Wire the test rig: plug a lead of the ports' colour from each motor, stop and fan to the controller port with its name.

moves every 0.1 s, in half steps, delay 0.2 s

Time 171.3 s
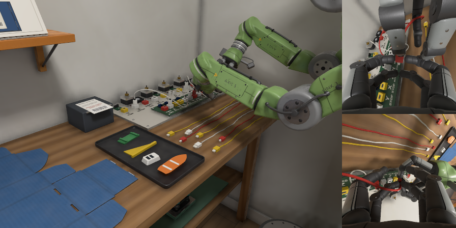C524 R544577498448578466475448418038t519469646i518523647m482510644r482494643e633552473 L533583499515554583575548454021t519519630i518483631m482489631r482511632e577558392

Lt500499501
hold
hold
hold
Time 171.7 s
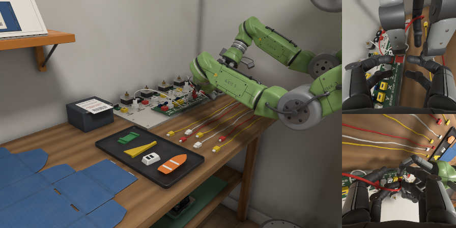C524 R544577498448578466475448418038t519469646i518523647m482510644r482494643e633552473 L533583499515554583575548454027t519522631i518478631m482479630r482521631e577558392

hold
L501494494
L499486480
L498480459498504502500
L504478436493512505500
R498496502498504498500 L517484426487524508500
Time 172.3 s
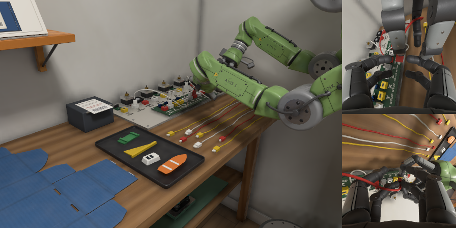C524 R544577498448578466475448418038t519469646i518523647m482510644r482494643e633552473 L533581496516554582575548454027t519521631i518478631m482479630r482521631e578557390

R486488510497514495500 L532502424480538511500
R474478522493526491500 L541518427476546512500
R461468532490538484500 L543522428474550514500
R455462542487546482500 L539522429473550516500
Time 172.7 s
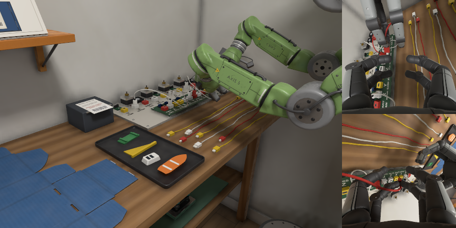C524 R542576499448579468471448420038t519469646i518523647m482510644r482494643e632552474 L537579483524562575564548439027t519521631i518478631m482479630r482521631e580555389

R455460546487550482500 L529520430475552520500
R462468547487550482500 L519516430477552521500
R473474555487550480500 L506512432480550523500
R486484563487550480500 L496510437484550526500
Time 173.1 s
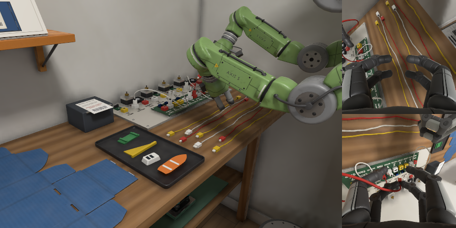C524 R532568509449583477438447442038t519469646i518523647m482510644r482494643e621543481 L545585466539579548528539412027t519521631i518478631m482479630r482521631e580550389

R499494571489550482500 L487508439486550528500
R509500576489550482500 L480504444488550528500
R512504579487550482500 L475500452492550529500
R514504579487550480500 L470496461493552531500
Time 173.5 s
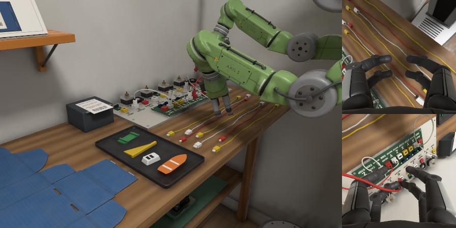C524 R530566523455588486416453474038t519469646i518523647m482510644r482494643e614536488 L543587452535590526489531406027t519521631i518478631m482479630r482521631e580547389

R514506579487550480500 L468494469497550532500
R512504579489550480500 L465492478501548531500e500504502
R512504579489548482500 L461488488504548529500e498502502
R512504579489548482500 L460484496506550529500
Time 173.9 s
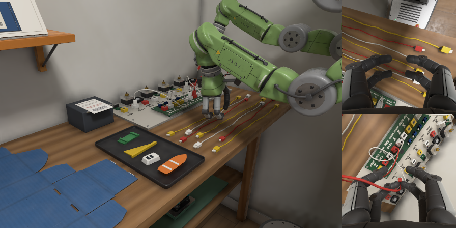C524 R533568540465593491407466511038t519469646i518523647m482510644r482494643e609529497 L536587444521597513450522416027t519521631i518478631m482479630r482521631e580548389

R514506581487550480500 L459484502510548530500e495514503
R512508581487550480500 L461484502510544528500
R512516581489548482500 L469488501507534521500e498510502
R512534565490540484500 L480490501504522515500e498506502
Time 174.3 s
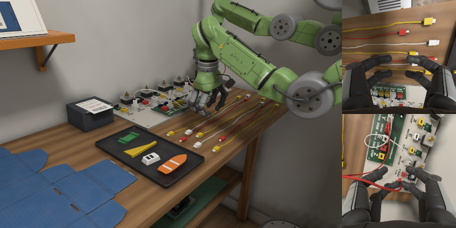C524 R536569557476597492413482546038t519469646i518523647m482510644r482494643e603518509 L527584444505599514421513440027t519521631i518478631m482479630r482521631e579550390

R508562540495526491500 L492494499503510507500
R504572515499512496500 L500498498
R502552502
R500524498
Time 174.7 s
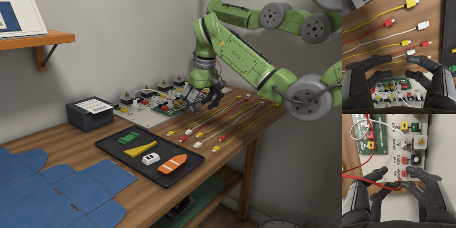C524 R538579569483598490426494567038t519469646i518523647m482510644r482494643e599516517 L523582444499599517413507452027t519521631i518478631m482479630r482521631e579551390

hold
R500502498
hold
Re502520498
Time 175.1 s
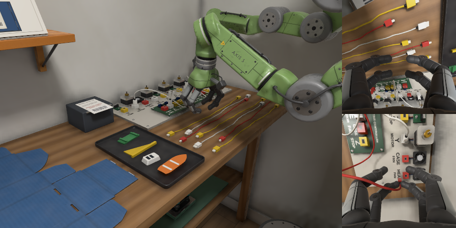C524 R538584569483598490427494568038t519469646i518523647m482510644r482494643e599518517 L523582444499599517413507452027t519521631i518478631m482479630r482521631e579551389

Re502520498
hold
hold
hold
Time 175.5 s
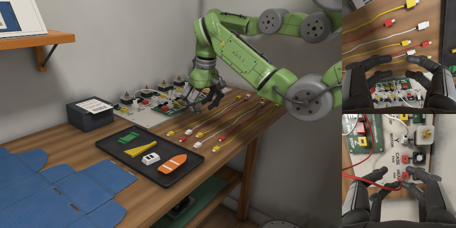C524 R538584570483598491427494568038t519469646i518523647m482510644r482494643e599520517 L523582444499599517413507452027t519521631i518478631m482479630r482521631e579551390

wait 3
R493502503500498500500
R484506510500494500500
R482510511500492500500
R482510511502494502500
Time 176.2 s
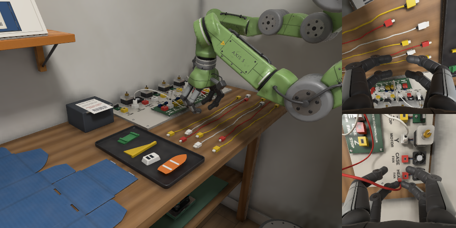C524 R537585570483598490426494567038t519469646i518523647m482510644r482494643e598520517 L523582444499599517413507452027t519521631i518478631m482479630r482521631e579551390

R491506505502496502500
R498502500
hold
R502500498
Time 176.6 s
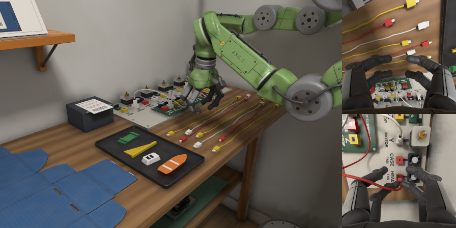C524 R534587572483598490423493564038t519469646i518523647m482510644r482494643e595516521 L523583444499599517413507452027t519521631i518478631m482479630r482521631e579551389

R502500498
hold
hold
hold
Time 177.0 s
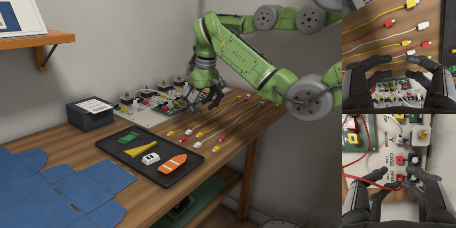C524 R534587572483598490423493564038t519469646i518523647m482510644r482494643e595517521 L523582444499599517413507452027t519521631i518478631m482479630r482521631e579551389

hold
R503496494
hold
hold
hold
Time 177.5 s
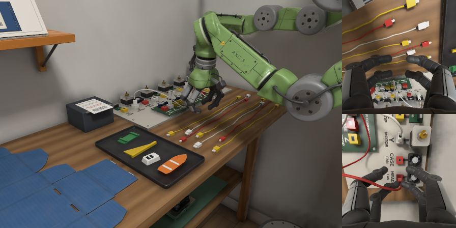C524 R534587572483598490423493564038t519469646i518523647m482510644r482494643e595517520 L523582444499599517413507452027t519521631i518478631m482479630r482521631e579551389

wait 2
R501500496
R501502496500500502500
R502504498
hold
R502502500
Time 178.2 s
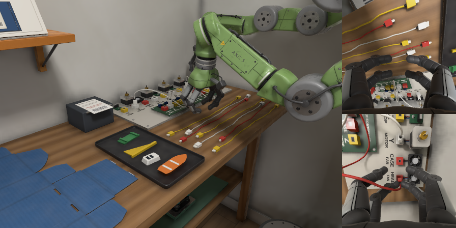C524 R534588572482598490423493564038t519469646i518523647m482510644r482494643e595517520 L523582444499599517413507452027t519521631i518478631m482479630r482521631e579551389

R502504500
R504504499
R504506499
hold
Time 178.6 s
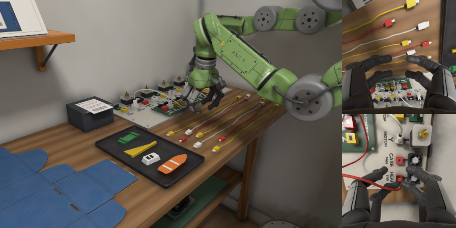C524 R534589572482598490423493564038t519469646i518523647m482510644r482494643e595518521 L523582444499599517413507452027t519521631i518478631m482479630r482521631e579551389

hold
hold
R502510498499502504500
R503518496497502508500
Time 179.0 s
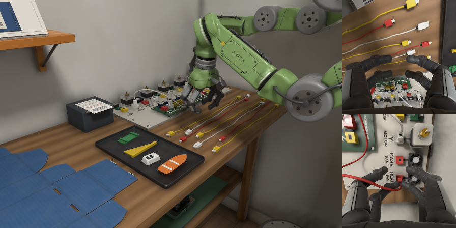C524 R534589573482598490423493564038t519469646i518523647m482510644r482494643e595517521 L523582444499599517413507452027t519521631i518478631m482479630r482521631e579551390

R503526494
R505532493
R503532492
R505532491
